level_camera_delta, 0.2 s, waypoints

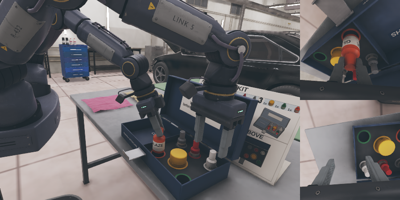R 156 232 374, 1 100 0, -52 0 85, 63. L 45 281 525, 39 91 -10, 24 0 97, 22. Base. Camera 403, 1 32 95, 100 -4 0

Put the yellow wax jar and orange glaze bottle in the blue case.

L499501500500500500478
